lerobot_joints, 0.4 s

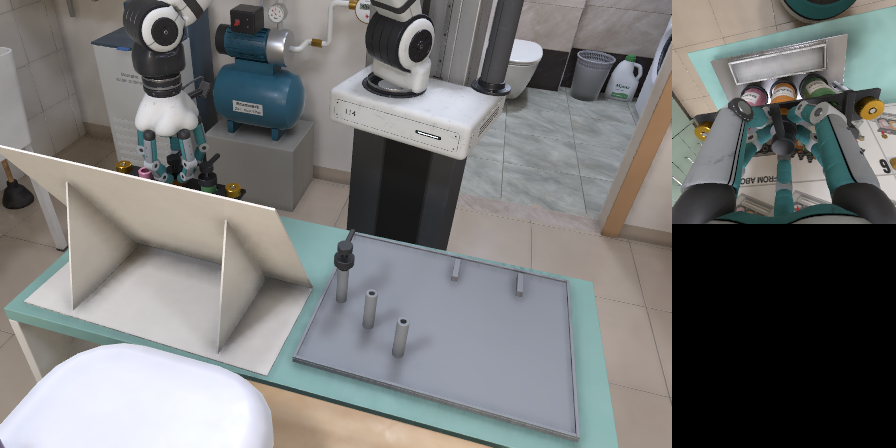R joints 20 24 101 0 55 -60, 562 -185 134, 0 0 -100, 77 64 0, 24, tips 0 -21 144, 19 -7 146, 11 15 145, -11 16 145, -19 -6 146. Torso joints 693. Base. Camera 1134 447 634, -71 -38 -60, -50 86 5
{"j1.pos": 20.3, "j2.pos": 24.1, "j3.pos": 100.9, "j4.pos": 0.0, "j5.pos": 54.9, "j6.pos": -60.1, "grip.pos": 15, "thumb_x.pos": 0.0, "thumb_y.pos": -21.4, "thumb_z.pos": 144.0, "index_x.pos": 19.3, "index_y.pos": -6.6, "index_z.pos": 145.7, "middle_x.pos": 11.3, "middle_y.pos": 15.5, "middle_z.pos": 145.0, "ring_x.pos": -11.1, "ring_y.pos": 15.6, "ring_z.pos": 145.1, "little_x.pos": -19.3, "little_y.pos": -6.3, "little_z.pos": 145.9, "t1.pos": 693.1, "forward.pos": 0.0, "left.pos": 0.0, "turn_left.pos": 0.0}

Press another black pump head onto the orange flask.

{"j1.pos": 20.3, "j2.pos": 24.3, "j3.pos": 101.0, "j4.pos": 0.1, "j5.pos": 54.4, "j6.pos": -60.2, "grip.pos": 6, "thumb_x.pos": 0.0, "thumb_y.pos": -1.4, "thumb_z.pos": 132.0, "index_x.pos": -16.5, "index_y.pos": 5.9, "index_z.pos": 116.5, "middle_x.pos": -9.9, "middle_y.pos": -12.9, "middle_z.pos": 117.7, "ring_x.pos": 10.9, "ring_y.pos": -13.4, "ring_z.pos": 118.1, "little_x.pos": 16.7, "little_y.pos": 6.1, "little_z.pos": 117.0, "t1.pos": 693.3, "forward.pos": 0.0, "left.pos": 0.0, "turn_left.pos": 0.0}
